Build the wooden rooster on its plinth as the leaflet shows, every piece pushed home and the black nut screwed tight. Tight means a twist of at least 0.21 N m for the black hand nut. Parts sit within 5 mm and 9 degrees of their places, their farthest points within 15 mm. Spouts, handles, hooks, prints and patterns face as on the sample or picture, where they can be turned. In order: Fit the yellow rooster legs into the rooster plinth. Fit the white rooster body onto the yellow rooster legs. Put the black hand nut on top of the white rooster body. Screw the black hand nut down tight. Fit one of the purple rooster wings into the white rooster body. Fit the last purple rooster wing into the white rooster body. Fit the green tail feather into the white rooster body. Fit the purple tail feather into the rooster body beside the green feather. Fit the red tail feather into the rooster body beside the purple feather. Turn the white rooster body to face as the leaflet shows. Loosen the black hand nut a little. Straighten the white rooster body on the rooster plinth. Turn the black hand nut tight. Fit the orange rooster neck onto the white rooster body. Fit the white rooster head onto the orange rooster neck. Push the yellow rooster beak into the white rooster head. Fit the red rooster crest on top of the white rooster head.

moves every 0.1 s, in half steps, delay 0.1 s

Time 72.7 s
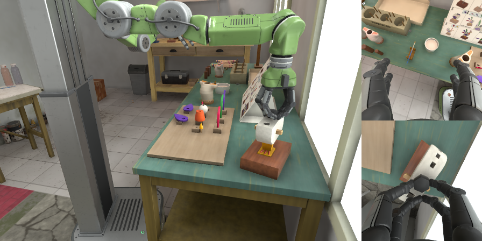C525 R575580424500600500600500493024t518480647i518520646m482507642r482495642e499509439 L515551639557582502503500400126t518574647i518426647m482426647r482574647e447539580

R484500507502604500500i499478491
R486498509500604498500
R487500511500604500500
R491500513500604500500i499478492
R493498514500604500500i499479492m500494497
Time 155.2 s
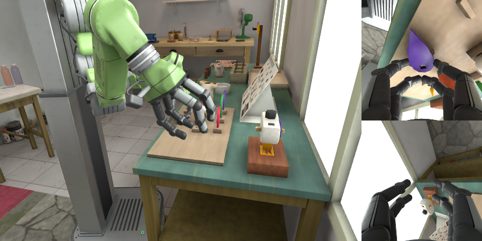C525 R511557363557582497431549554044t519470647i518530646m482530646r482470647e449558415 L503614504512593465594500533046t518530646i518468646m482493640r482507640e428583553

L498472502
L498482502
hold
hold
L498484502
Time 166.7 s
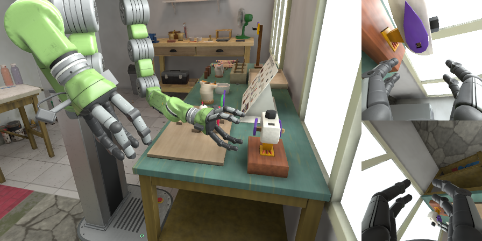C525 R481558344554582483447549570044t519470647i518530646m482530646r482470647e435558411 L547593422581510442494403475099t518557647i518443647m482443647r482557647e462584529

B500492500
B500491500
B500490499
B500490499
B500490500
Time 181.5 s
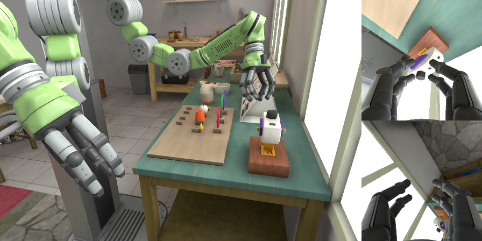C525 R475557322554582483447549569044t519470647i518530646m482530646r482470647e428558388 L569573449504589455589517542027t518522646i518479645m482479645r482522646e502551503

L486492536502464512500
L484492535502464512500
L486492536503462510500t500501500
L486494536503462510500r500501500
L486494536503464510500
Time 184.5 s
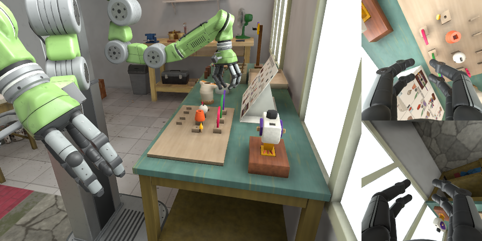C525 R475557322554582483447549569044t519470647i518530646m482530646r482470647e428558388 L551578499509599490426513566029t518523647i518478646m482478646r482523646e476546519

hold
hold
hold
L499500503
L499502503
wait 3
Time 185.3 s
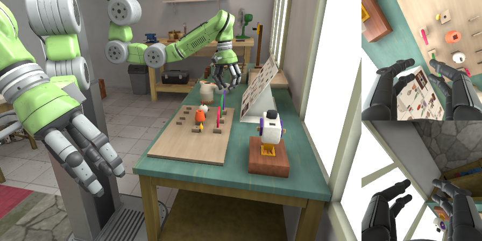C525 R475557322554582483447549569044t519470647i518530646m482530646r482470647e428558388 L551578499509599490426513566029t518523647i518478646m482478646r482523646e476546519

L494506515501484504500
L488514529502470508500
L486520536501464510500
L486524536501464510500e496508508
L488528535503464510500e498514507
L489534531502466508500
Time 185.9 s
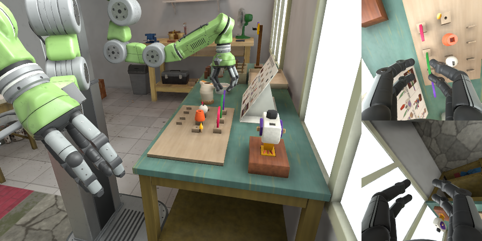C525 R475557322554582483447549569044t519470647i518530646m482530646r482470647e428558388 L549582505505600493412507547029t518523647i518478646m482478646r482523646e475546520

L493538523502476506500
L494538515501486504500
L496524508501494502500
hold
hold
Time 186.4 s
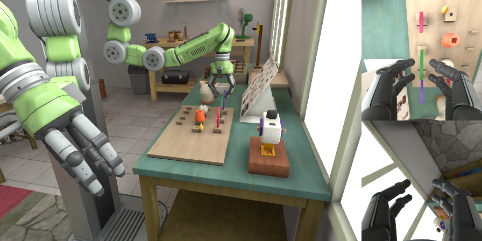C525 R475557322554582483447549569044t519470647i518530646m482530646r482470647e428558388 L547591510501600495404502529029t518523647i518478646m482478646r482523646e474550522

hold
L500518500500498500500
L501540497498496501500
L501562497
L501570497t500497500i500502500m500502500r500498500
L499566498t500495500i500504500m500504500r500495500
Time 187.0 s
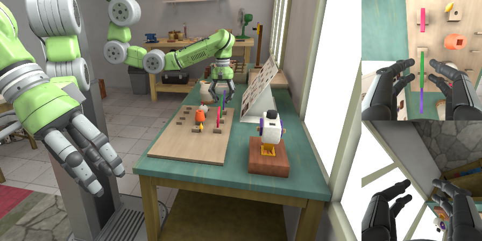C525 R475557322554582483447549569044t519470647i518530646m482530646r482470647e428558388 L548598510500600495404502527029t518523647i518478646m482478646r482523646e473554522

L499550498t500495500
L498526501t500495500i500504500m500504500r500495500
L499508503t500495500i500504500m500504500r500495500
Lt500495500i500504500m500504500r500495500
Lt500495500i500504500m500504500r500495500
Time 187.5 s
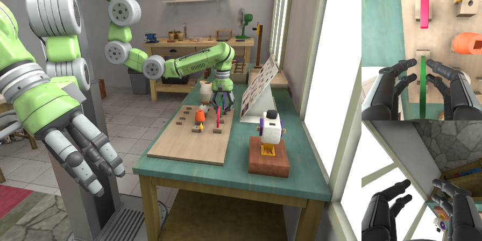C525 R475557322554582483447549569044t519470647i518530646m482530646r482470647e428558388 L548609509500600494404502527018t518516647i518482646m482482646r482517646e472560522

Lt500495500i500504500m500504500r500495500
Lt500495500i500504500m500504500r500495500
Lt500495500i500504500m500504500r500495500
Lt501500500i500504500m500504500r500495500
Lt500501499i500500501m500504500r500495500
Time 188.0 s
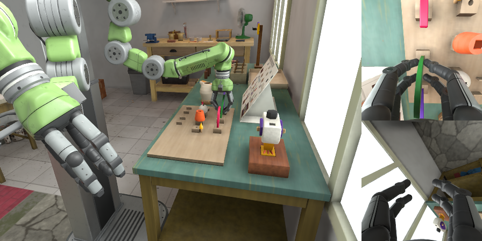C525 R475557322554582483447549569044t519470647i518530646m482530646r482470647e428558388 L548609509500600494404502527006t518510647i518488646m482488646r482510647e472560522

Lt500501499m500504500r500495500
Li500499499m500504500
Li500500499m500505500
L498496501t500492497i500513495m500511495r500488494
L498482501t500479489i500531483m500528482r500470481
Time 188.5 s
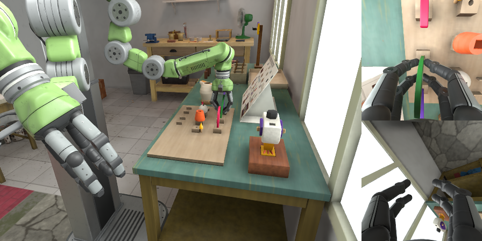C525 R475557322554582483447549569044t519470647i518530646m482530646r482470647e428558388 L548609509500600494404502527008t518511647i518488646m482492647r482506647e472560522

L500464500t500469480i500544468m500541466r500457464
L505450490t500467477i500544465m500543463r500456461
L513444475m500542464
L524444452498500501500m500542465e541468483
L533448434497498503500e551466475
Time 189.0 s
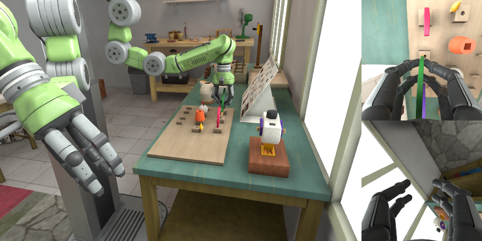C525 R475557322554582483447549569044t519470647i518530646m482530646r482470647e428558388 L549600506501600494404502527001t518508645i518491645m482495645r482504646e474555521

L542450423t500469479
L545450418496500501500
L542450417494500500500
L540450417
L541450419496500501500
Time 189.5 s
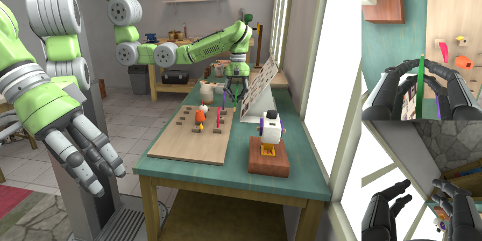C525 R475557322554582483447549569044t519470647i518530646m482530646r482470647e428558388 L560587486499600492404501527001t518508645i518491645m482495645r482504646e489544512

L541452419496500501500
L540454424496500499500
L539458426496498499500
L538460429496498499500
L535464432496500499500
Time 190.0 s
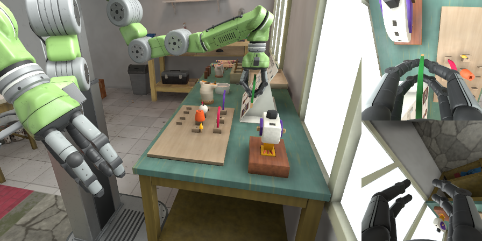C525 R475557322554582483447549569044t519470647i518530646m482530646r482470647e428558388 L571575465497599490403500526001t518508645i518491645m482495645r482504646e503530501

L532468437496500499500e540460462
L529476442496500499500e536462463
Re501498497 L525490454e531474471
L517502467
L508506485
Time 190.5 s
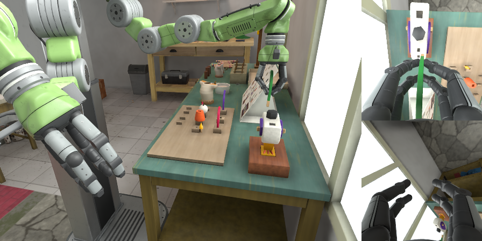C525 R475557322554582483447549569044t519470647i518530646m482530646r482470647e428558388 L579568448496599487403499526001t518508645i518491645m482495645r482504646e513518491

hold
hold
hold
hold
L499506503497500497500
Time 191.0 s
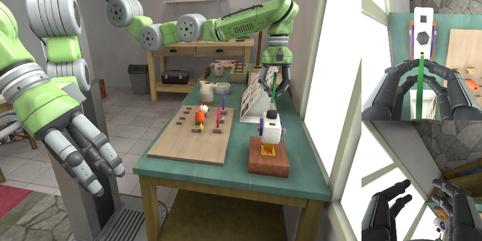C525 R475557322554582483447549569044t519470647i518530646m482530646r482470647e428558388 L580569446497599487403500526001t518508645i518491645m482495645r482504646e514518490

L499514503496502493500
L497520503496502493500
L495518504
L496518501499502498500
L498516501
